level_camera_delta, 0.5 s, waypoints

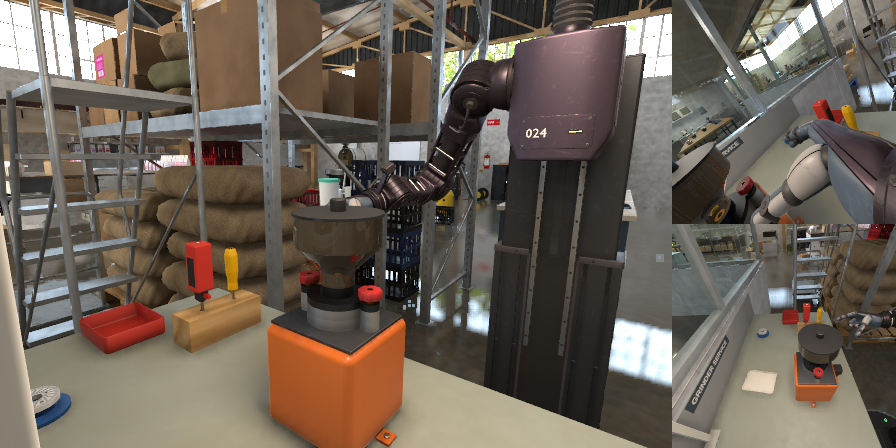R 1 128 689, -21 34 -92, -97 0 22, 81, tips 13 -11 103, 20 89 104, 5 90 105, -8 33 56, -18 33 50. Base. Camera 409, 0 18 98, 100 0 0

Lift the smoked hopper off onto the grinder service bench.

R519509443500500500482t500515502i500487502m500487500r500500500l500500500 B500500500
